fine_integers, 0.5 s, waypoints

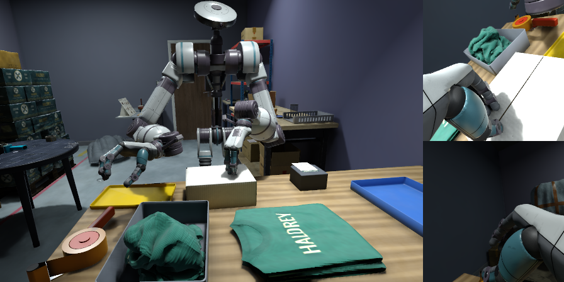R 810 -398 200, 80 -27 -53, 10 -82 56, 42, tips 22 26 153, 30 89 155, 6 89 154. L 616 -13 126, 1 -1 -100, -89 46 -2, 19, tips 21 -37 154, 30 -76 155, 6 -76 155. Base. Camera 1473 -172 473, -96 8 -26, 9 100 -3
81044,-39791,20037,23442,4828,11386,4230,2155,2642,15338,2958,8895,15450,577,8929,15408,61608,-1324,12609,-16278,26831,-296,1876,2076,-3677,15431,3021,-7633,15521,594,-7552,15466,0,0,0

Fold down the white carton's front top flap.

80267,-45190,14956,25170,324,13436,4234,2143,2647,15340,2955,8901,15449,578,9005,15432,61461,-1362,11467,-16240,26832,-305,1374,2288,-4115,15322,3046,-7490,15499,592,-7542,15469,-4,4,3
